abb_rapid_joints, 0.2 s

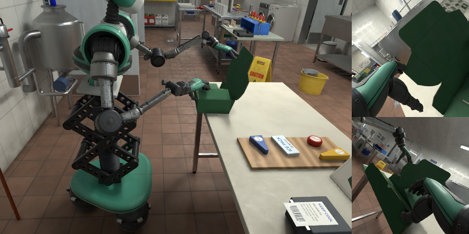R joints 5 36 -17 127 42 -32 -8, 490 -77 875, 49 39 -78, 61 49 63, 61, tips 15 8 124, 21 83 126, 4 85 125, -12 86 122, -28 88 110. L joints 54 17 -8 77 47 -67 -26, 707 191 949, 31 -19 -93, -79 49 -36, 96, tips 15 12 123, 20 -106 124, 4 -106 125, -12 -107 121, -28 -104 102. Torso joints 215. Base. Camera 249 -1264 1402, 9 87 -49, 100 -8 3
T_ROB_R: MoveAbsJ [5.2,35.7,-17.1,126.9,42.0,-31.8,-7.9], vmax, fine, tool0;
T_ROB_R: g_MoveTo 61.4;
T_ROB_R: Set_thumb [15.2,7.6,124.2];
T_ROB_R: Set_index [21.2,82.9,125.7];
T_ROB_R: Set_middle [4.2,85.1,125.4];
T_ROB_R: Set_ring [-12.3,85.8,121.7];
T_ROB_R: Set_little [-27.9,88.3,109.5];
T_ROB_L: MoveAbsJ [54.3,17.4,-8.2,76.6,46.5,-66.9,-26.1], vmax, fine, tool0;
T_ROB_L: g_MoveTo 96.0;
T_ROB_L: Set_thumb [15.1,12.4,122.9];
T_ROB_L: Set_index [20.2,-105.6,124.2];
T_ROB_L: Set_middle [4.1,-106.4,125.5];
T_ROB_L: Set_ring [-12.3,-107.0,121.4];
T_ROB_L: Set_little [-27.8,-104.4,102.0];
Set_torso [215.2];
Set_base [0.0,0.0,0.0];

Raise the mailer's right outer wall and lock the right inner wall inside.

T_ROB_R: MoveAbsJ [5.5,35.9,-17.1,126.5,42.3,-31.8,-8.1], vmax, fine, tool0;
T_ROB_R: g_MoveTo 60.4;
T_ROB_R: Set_thumb [14.9,8.8,124.2];
T_ROB_R: Set_index [21.1,83.7,125.7];
T_ROB_R: Set_middle [4.1,84.9,125.4];
T_ROB_R: Set_ring [-12.3,85.4,121.7];
T_ROB_R: Set_little [-27.9,88.3,109.7];
T_ROB_L: MoveAbsJ [52.5,19.5,-9.2,84.6,45.3,-75.0,-20.3], vmax, fine, tool0;
T_ROB_L: Set_thumb [15.0,12.5,123.2];
T_ROB_L: Set_index [21.8,-104.0,124.9];
T_ROB_L: Set_middle [3.8,-105.9,125.3];
T_ROB_L: Set_ring [-12.3,-106.6,121.1];
T_ROB_L: Set_little [-27.7,-104.8,102.6];
Set_base [-0.1,0.0,0.0];
